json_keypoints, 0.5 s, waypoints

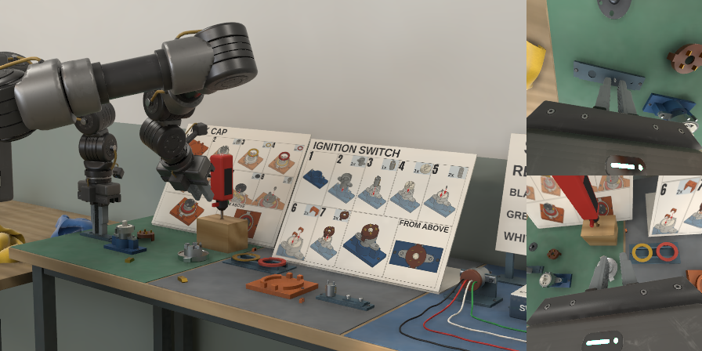R 574 -227 158, 71 15 -69, 21 -98 0, 21. L 572 135 25, 0 0 -100, 4 -100 0, 13. Base. Camera -707 -1482 491, 75 64 -16, 65 -76 1
{"right": {"points": [489.2, -244.7, 241.5, 569.6, -206.9, 158.3, 578.2, -246.5, 158.5]}, "left": {"points": [572.7, 134.5, 145.4, 572.8, 117.9, 25.4, 571.6, 151.4, 25.5]}, "base": [0.0, 0.0, 0.000]}

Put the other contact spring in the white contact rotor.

{"right": {"points": [489.0, -244.8, 241.6, 569.4, -206.9, 158.4, 578.0, -246.5, 158.6]}, "left": {"points": [572.9, 134.5, 145.3, 572.7, 124.3, 25.3, 572.0, 144.8, 25.3]}}
